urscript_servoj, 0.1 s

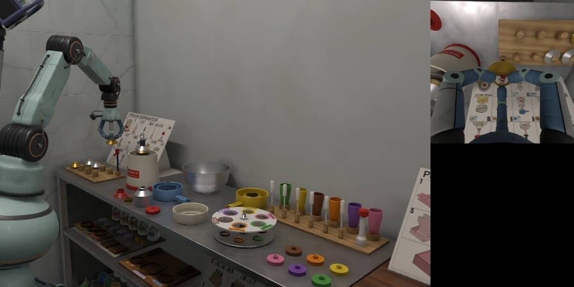R joints -29 20 92 -6 59 -28, 435 246 189, 0 1 -100, 50 87 1, 23, tips 0 -20 132, 16 10 132, -17 9 132. Torso joints 214. Base. Camera -517 -1433 567, 68 71 -20, 72 -69 1
servoj([-0.5132, 0.3509, 1.6090, -0.0975, 1.0238, -0.4902])
rq_move(214)
set_thumb([0.000, -0.020, 0.132])
set_index([0.016, 0.010, 0.132])
set_middle([-0.017, 0.009, 0.132])
set_torso([0.214])
set_base([0.000, 0.000, 0.0000])

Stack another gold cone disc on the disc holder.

servoj([-0.4282, 0.3064, 1.6041, -0.0855, 1.0704, -0.5828])
rq_move(240)
set_thumb([0.000, -0.014, 0.128])
set_index([0.008, 0.004, 0.126])
set_middle([-0.007, 0.004, 0.126])
